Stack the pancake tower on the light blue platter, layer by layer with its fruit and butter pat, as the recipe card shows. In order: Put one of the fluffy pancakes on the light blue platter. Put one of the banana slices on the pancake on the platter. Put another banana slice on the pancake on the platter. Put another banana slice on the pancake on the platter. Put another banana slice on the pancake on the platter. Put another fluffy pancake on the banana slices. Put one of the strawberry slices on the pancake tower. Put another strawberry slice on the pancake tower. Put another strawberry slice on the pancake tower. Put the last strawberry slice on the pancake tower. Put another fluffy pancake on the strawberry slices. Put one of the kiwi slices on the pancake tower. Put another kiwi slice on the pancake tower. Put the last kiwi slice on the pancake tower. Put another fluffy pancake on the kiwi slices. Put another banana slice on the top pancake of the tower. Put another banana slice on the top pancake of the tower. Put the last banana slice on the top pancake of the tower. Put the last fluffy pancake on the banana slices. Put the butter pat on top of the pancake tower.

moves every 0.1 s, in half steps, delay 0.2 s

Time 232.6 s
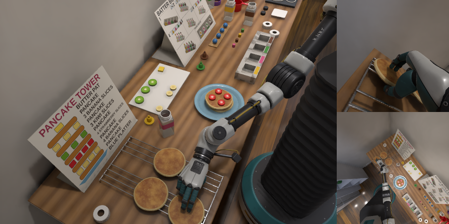C551 R511716330475582449463443426047t515516624i523578625m506578626r490540566l479539560e594661412

R501494503
R502494505t500505500i500495500m500494500
R505492504t500504500i500495500m500494500
Rt499504500i500495500m500494500
R505492503t499504500i500495500m500494500
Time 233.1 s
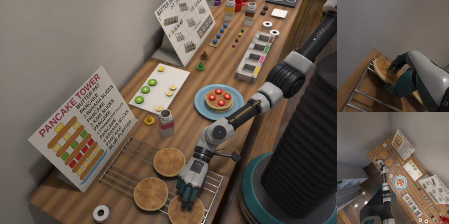C551 R511716331475582449463443426035t516521625i523572626m506571626r490540566l479539560e595662412

R505492503t500505500i500495500m500494500
R505492504t500505500i500495500m500494500
R504490502t500505500i500494500m500494500
R505492503t500505500i500494500m500494500
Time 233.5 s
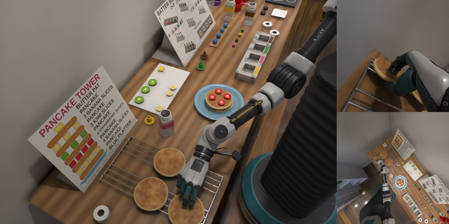C551 R512715331474582449463443426023t515526625i523565626m506563626r490540566l479539560e596663413

R505492503t500505500i500494500m500494500
R505494503t500506500i500494500m500493499
R504492502t500506500i500494500m500493499
R504492502t500506499i500494499m500493499
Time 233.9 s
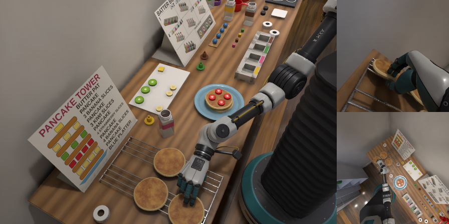C551 R512714332475582449463443426011t515531625i524559626m506556626r490540566l479539560e597664414

R504494502t500507499i500493499m500494499
R504496502t500508499i500493499m500493499
hold
R502494501t500502499i499494498
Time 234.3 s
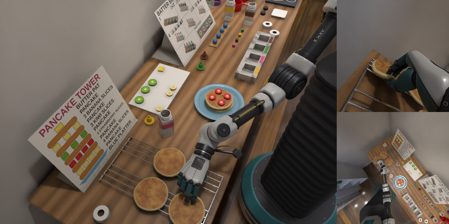C551 R512713332474582449464443426003t515534625i524554626m506552627r490540566l479539560e597665414

R501480498t500506498i499497499r500500499l500500499
R501462494t500507498i499497499
R498438486r500500498l500500498
R494424480
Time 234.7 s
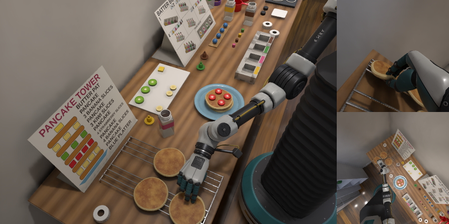C551 R512711332474582449463443426001t515534625i525551626m506550627r490540565l479539559e598665414

R487414472
R485416466
R486412469
R490410480499502502500
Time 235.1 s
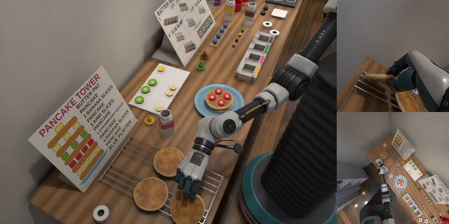C551 R510697327475582449463443426001t515535625i525551626m506550627r490540564l478539558e598662410

R498410508499506502500
R504414537499510502500
R508426572500516500500
R508440595500522500500
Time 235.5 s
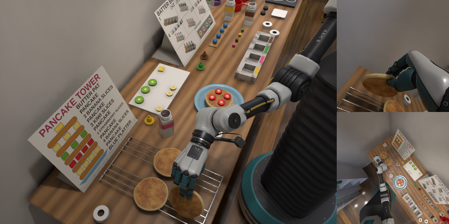C551 R508680327472582450462442428001t515535625i525551626m507550627r490540564l478539558e599662408

R510452609500526500500
R516458614500528500500
R524466618500528500500
R532474615500528500500
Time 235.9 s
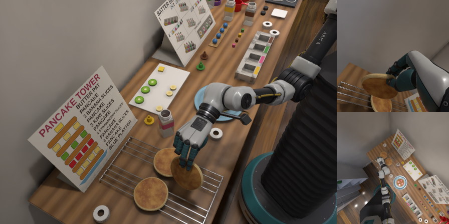C551 R509671347465582454451442435001t515535625i525551626m506550627r490540564l478539558e605671416

R538482616500528500500
R543490614500528500500
R547494615500528500500
R548498614501528498500
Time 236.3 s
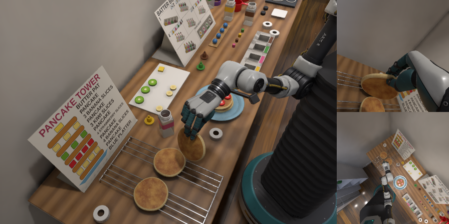C551 R514667367458581460441442444001t515535625i525551626m506550627r490540564l478539558e612677424

R548498612503528499500
R548500612502528501500
R548500612502530501500
R548500612500530500500
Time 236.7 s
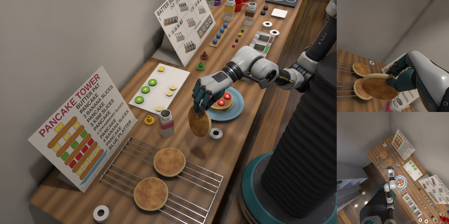C551 R523667392451582470430442458001t515535625i525551626m506550627r490540564l478539558e625684442

R551502611501530498500
R555508608503528499500
R559512604503528499500
R564518602502528501500
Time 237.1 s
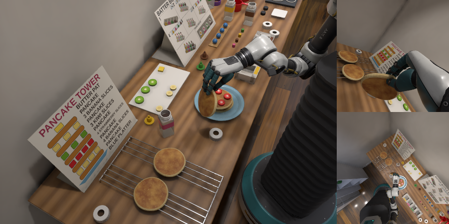C551 R532667413446582480423442472000t515535625i525551626m506550627r490540564l478539558e635684464

R568524595500528500500
R571528587502526501500
R565528573502524501500
R556528558503520499500
